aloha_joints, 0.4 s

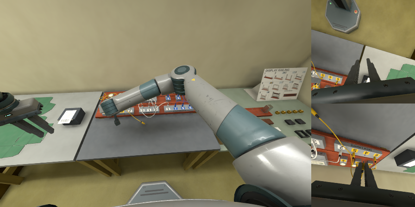R joints 87 -8 -108 93 -142 70 -74, 626 242 147, 65 27 -71, -26 96 13, 10. L joints 101 87 -93 130 -84 96 -112, 394 463 261, 0 0 -100, -42 91 0, 26. Torso joints 757. Base. Camera 135 -2 682, 68 -6 -73, -8 -100 0
[1.770, 1.517, -1.616, 2.267, -1.466, 1.681, -1.952, 0.20, 1.510, -0.136, -1.886, 1.620, -2.478, 1.227, -1.299, 0.08, 0.757, 0.000, 0.000, 0.000]

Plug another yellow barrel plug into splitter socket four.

[1.769, 1.517, -1.617, 2.268, -1.467, 1.679, -1.950, 0.20, 1.419, -0.241, -1.972, 1.345, -2.552, 1.109, -1.462, 0.00, 0.758, 0.000, 0.000, 0.000]
